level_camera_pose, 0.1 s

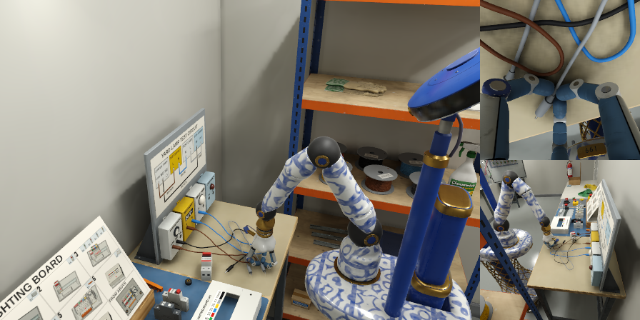R 101 1014 1093, -1 100 0, 96 1 27, 7, tips 0 -16 132, 2 2 132, -13 7 132. Base. Camera 1013, 1 46 89, 100 -1 0
R525753523499600500596501527007t500500500i500500500m500500500 B500500500

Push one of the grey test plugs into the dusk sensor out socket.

R525754523499600500596501528000t500511494i489493489m513493490
